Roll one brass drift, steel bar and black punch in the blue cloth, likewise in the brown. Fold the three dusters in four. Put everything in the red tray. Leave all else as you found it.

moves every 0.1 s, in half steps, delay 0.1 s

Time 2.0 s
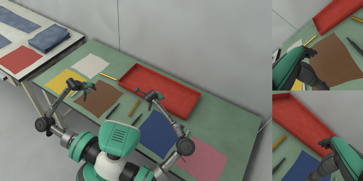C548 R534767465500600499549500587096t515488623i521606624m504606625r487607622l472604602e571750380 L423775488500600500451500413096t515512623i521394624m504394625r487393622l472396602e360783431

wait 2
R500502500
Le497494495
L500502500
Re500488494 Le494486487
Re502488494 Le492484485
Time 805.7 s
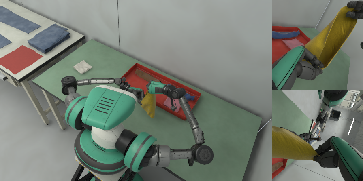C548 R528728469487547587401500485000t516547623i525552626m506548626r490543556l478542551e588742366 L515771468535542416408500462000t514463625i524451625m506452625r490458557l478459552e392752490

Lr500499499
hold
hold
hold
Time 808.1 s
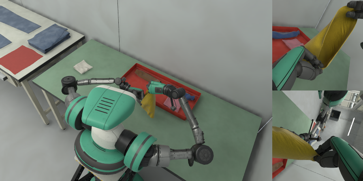C548 R528728469487547587401500485000t516547623i525552626m506547625r490543556l478542551e588742366 L515771468535542416408500462000t514463625i524451625m506452625r490457556l478458551e392752490

hold
hold
hold
hold
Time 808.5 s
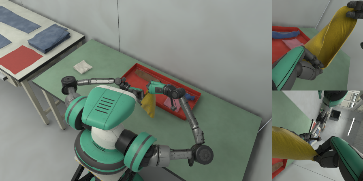C548 R528728469487547587401500485000t516547623i525552626m506547625r490543556l478542551e588742366 L515771468535542416408500462000t514463625i524451625m506452625r490457556l478458551e392752490

hold
hold
hold
hold
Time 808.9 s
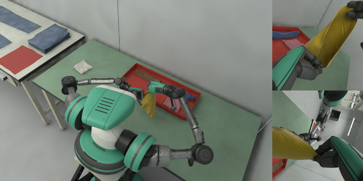C548 R528728469487547587401500485000t516547623i525552626m506547625r490543556l478542551e588742366 L515771468535542416408500462000t514463625i524451625m506452625r490457556l478458551e392752490

hold
hold
hold
hold
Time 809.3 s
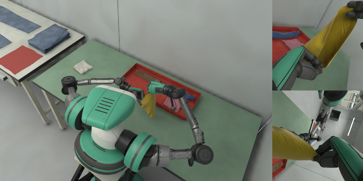C548 R528728469487547587401500485000t516547623i525553626m506547625r490543556l478542551e588742366 L515771468535542416408500462000t514463625i524451625m506452625r490457556l478458551e392752490

hold
hold
hold
hold
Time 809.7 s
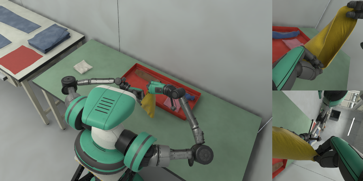C548 R528728469487547587401500485000t516547623i525553626m506547625r490543556l478542551e588742366 L515771468535542416408500462000t514463625i524451625m506452625r490457556l478458551e392752490

hold
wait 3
R500500500498504499500 L497498501502498501500
R500500500496508501500 L495498503
R499500497495510503500 L492498506504498501500
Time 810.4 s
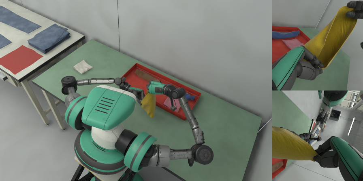C548 R528728469487547587401500486000t516547623i525553626m506547625r490543556l478542551e588742366 L515771468535543417408500461000t514463625i524451625m506452625r490457556l478458551e392752490

R499498497492514504500 L489498507506496502500
R499498497490518503500 L488496511508494503500
R498500499489522502500 L485496512507494504500
R498502499486524504500 L483496513509494505500
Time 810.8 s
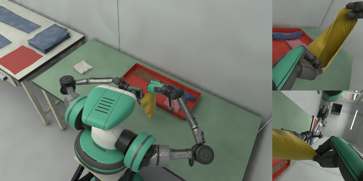C548 R528728469495552585400497495000t516547623i525553626m506547626r490543556l478542551e588740365 L514770470537546419409500459000t514463625i524451625m506452625r490457556l478458551e390750489

R501502498484528505500 L480496514509492505500
R499502497483530507500 L480494516511490506500
R499502497483534507500 L480492514511490506500
R499502497481534506500 L481490513511490506500
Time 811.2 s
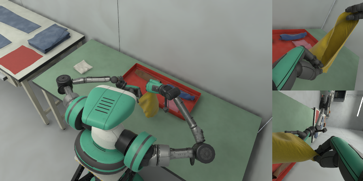C548 R528729468509561579401495515000t516547623i525553626m506547626r490543556l478542551e588736365 L510770473539552424411500454000t514463625i524451625m506452625r490457556l478458551e385747487

R499502497481534506500 L483492513511490506500
R501502498481534506500e497468514 L484492511511490506500
R501502498480534508500 L485490508513492506500e484478490
R501502498480534508500 L485488506512492508500
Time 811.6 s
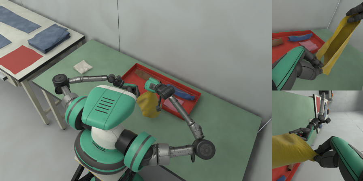C548 R529730467523571566408494538000t516547623i525553626m506547626r490543556l478542551e588730368 L506768476542559431415500447000t514463625i524451625m506452625r490457556l478458551e381744485

R500502500481534506500 L488488504509492510500
R501504498481534506500 L488490504507492511500
R501504498481532506500 L488486504509492511500
R503502499484532509500 L488482504509492511500
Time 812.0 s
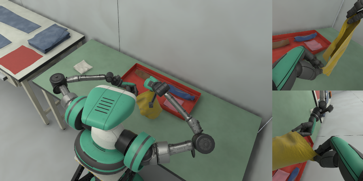C548 R530731467534580549420497560000t516547623i525553626m506547626r490543556l478542551e586724373 L504766478542566438418499443000t514463625i524451625m506452625r490457556l478458551e379740483

R503504499485532514500 L489480502509492510500
R505504497488532517500 L490480503509490510500
R506504496490532518500 L490480503509490510500
R508502496492532518500 L491480501509492510500
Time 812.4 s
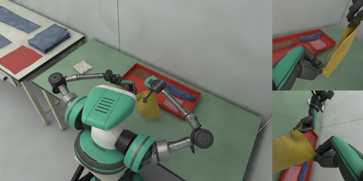C548 R530732466535588532436498576000t516547623i525553626m506547626r490543556l478542551e585721377 L501763479541573445422497437000t514462625i524451625m506453625r490457556l478458551e378738483

R508504496491532520500 L491480501509492510500
R508504496491532520500 L494480500509492511500
R508504496489532520500 L493478502509492511500
R508504494489532520500 L493480502509492510500
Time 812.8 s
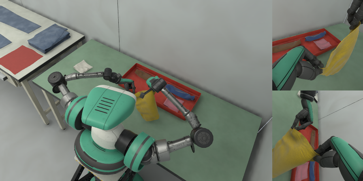C548 R532733464529594519455496589000t516547623i525553626m506547626r490543556l478542551e585720378 L500759480539579453426496432000t514462625i524451625m506453625r490457556l478458551e379736483

R508504494491532520500e499490497 L494480500509492510500
R508506494491532520500 L494482500509492511500
R508506494492532518500 L494482498509492511500
R508508494489532520500 L496486499509492511500
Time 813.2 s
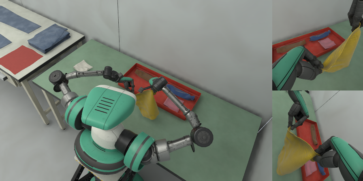C548 R533735463518598507477497597000t516547624i525553626m506547626r490543556l478542551e584719378 L498755480535585460431495428000t513461624i524453625m506454624r490457556l478458551e381734485

R508508496491532520500 L496484499507492511500
R508510494491532520500 L496484501506492513500
R506510494492532518500 L494484498508494513500
R505512491495532520500 L495484496508494513500
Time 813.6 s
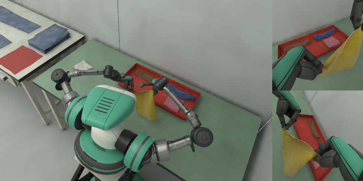C548 R534737462505600498500502600000t516547624i525553626m506547626r490543556l478542551e584719378 L497752480531589466436493424000t514461624i524453625m506454624r490457556l478458551e384733487

R503516491499532521500 L495484496508492513500
R503520491502532520500 L497484497507492511500
R501522490502530520500 L497486497507494511500m498516490
R501522490502526518500 L496488499507494511500
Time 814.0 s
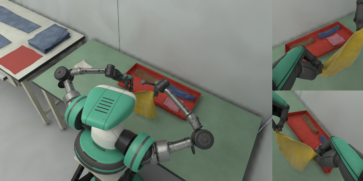C548 R535740460490599497522505597000t516547624i525553626m506547626r490543556l478542551e585721375 L496749480524593473440492420000t514461624i524453625m506454624r490457556l478458551e389730490

R501520492501522515500 L497490497506496508500
R501516492502520511500e504506482 L499492497504496506500
R498516493501516509500e503502484 L499492497504496506500e515488505
R499512496501512509500 L499494497503498505500e512486502
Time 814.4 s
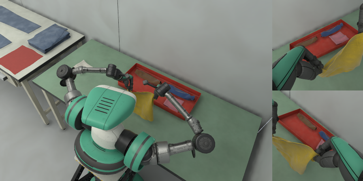C548 R534744458479598501537507593000t516547624i525553626m506547626r490543556l478542551e586724371 L495747480520595477444492418000t514461624i524453625m506455624r490457556l478458551e393728491

R499506496500508506500 L499494497503498505500
R499504497
R499504497500502500500 L500500500
R500500500
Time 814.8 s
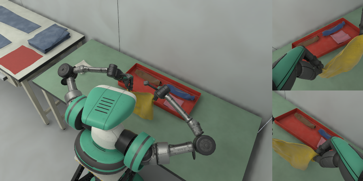C548 R534746457475597503543509590000t516547624i525553626m506547626r490543556l478542551e587724369 L495746479517596479445492417000t514461624i524453625m506455624r490457556l478458551e395726492

hold
hold
hold
hold
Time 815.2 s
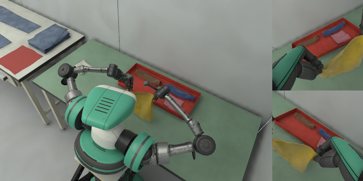C548 R534746457475597503543509590000t516547624i525553626m506547626r490543556l478542551e587724369 L495746479517596479445491417000t514461624i524453625m506455624r490457556l478458551e395726492

hold
hold
hold
hold
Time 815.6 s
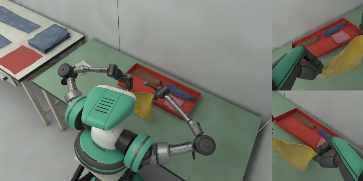C548 R534746457475597503543508590000t516547624i525553626m506547626r490543556l478542551e587724369 L495746479517596479445492417000t514461624i524453625m506455624r490457556l478458551e395726492

hold
hold
hold
hold
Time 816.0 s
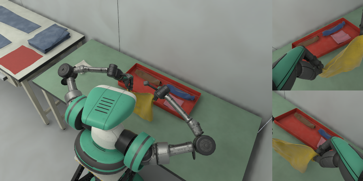C548 R534746457475597503543508590000t516547624i525553626m506547626r490543556l478542551e587724369 L495746479517596479445492417000t514461624i524453625m506455624r490457556l478458551e395726492

hold
hold
hold
hold
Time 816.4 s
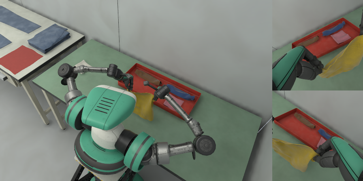C548 R534746457475597503543508590000t516547624i525553626m506547626r490543556l478542551e587724369 L495746479517596479445492417000t514461624i524453625m506455624r490457556l478458551e395726492

hold
hold
hold
hold
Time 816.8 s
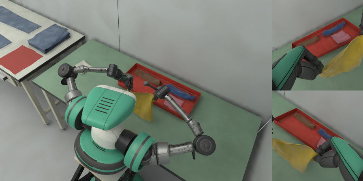C548 R534746457475597503543508590000t516547624i525553626m506547626r490543556l478542551e587724369 L495746479517596479445492417000t514461624i524453625m506455624r490457556l478458551e395726492

hold
hold
hold
hold
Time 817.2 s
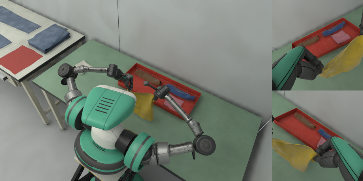C548 R534746457475597503543508590000t516547624i525553626m506547626r490543556l478542551e587724369 L495746479517596479445492417000t514461624i524453625m506455624r490457556l478458551e395726492

hold
hold
hold
hold
